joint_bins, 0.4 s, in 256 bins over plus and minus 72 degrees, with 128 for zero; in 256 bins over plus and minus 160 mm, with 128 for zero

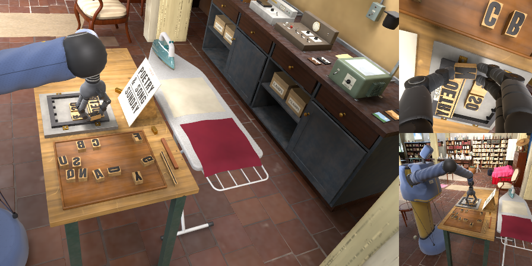R joints 111 16 -114 111 -66 12 -13, 671 35 944, 1 0 -100, -96 -27 -1, 46, tips 0 -35 176, 15 33 178, -15 34 178. Torso joints 679. Base. Camera 507 -1172 1917, 40 65 -64, 91 -37 18

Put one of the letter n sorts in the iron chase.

125 110 136 124 124 128 159 53 128 128 128 128 128 128 128 128 128 127 128 128 128
